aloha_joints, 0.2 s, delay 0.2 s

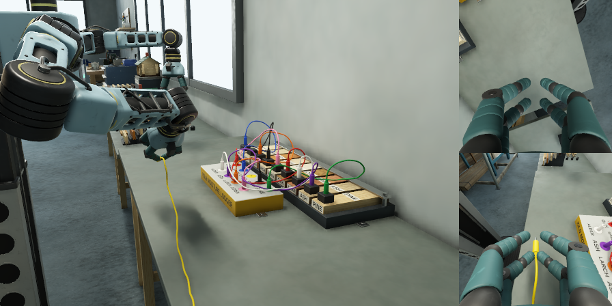R joints -33 74 10 135 113 -57 17, 286 -150 162, -7 80 -60, 100 8 0, 14, tips 19 -15 131, 19 15 131, -19 9 130, -19 -9 130. L joints 104 75 -101 102 99 -91 1, 445 365 227, -4 -8 -100, -90 43 0, 14, tips 19 15 131, 19 -15 131, -19 -15 131, -19 15 131. Torso joints 735. Base. Camera 126 -1111 419, 33 90 -27, 94 -35 -2
[1.807, 1.305, -1.770, 1.777, 1.723, -1.586, 0.026, 0.12, 0.019, 0.015, 0.131, 0.019, -0.015, 0.131, -0.019, -0.015, 0.131, -0.019, 0.015, 0.131, -0.584, 1.288, 0.166, 2.349, 1.973, -1.002, 0.292, 0.12, 0.019, -0.015, 0.131, 0.019, 0.015, 0.131, -0.019, 0.009, 0.130, -0.019, -0.009, 0.130, 0.735, 0.000, 0.000, 0.000]

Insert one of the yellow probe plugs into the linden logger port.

[1.806, 1.306, -1.770, 1.777, 1.723, -1.585, 0.024, 0.12, 0.019, 0.015, 0.132, 0.019, -0.015, 0.131, -0.019, -0.016, 0.131, -0.019, 0.015, 0.131, 0.327, 1.136, -0.404, 2.312, 1.714, -1.366, 0.729, 0.13, 0.019, -0.015, 0.132, 0.019, 0.015, 0.131, -0.022, 0.000, 0.126, -0.021, 0.001, 0.126, 0.735, 0.000, 0.000, 0.000]
